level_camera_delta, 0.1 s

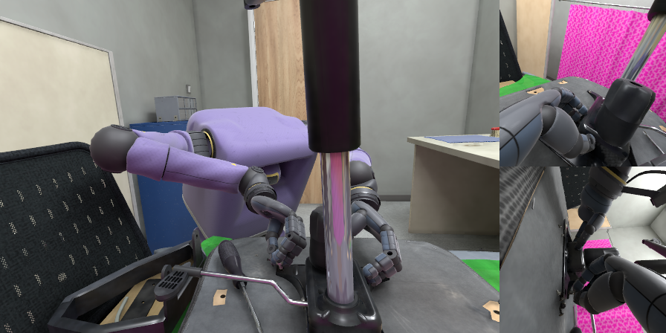R 33 238 389, -25 61 -75, 71 -41 -57, 0, tips 17 35 105, 26 50 106, 7 50 106. L 143 233 354, -68 56 -47, -58 0 82, 35, tips 16 -22 105, 26 -73 106, 7 -73 106. Camera 1001, -1 21 98, 100 6 0

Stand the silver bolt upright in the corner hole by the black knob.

R500503502500500500500t500501500i500499500m500500500 L498501500500500500486t502494499i500503500m500501500
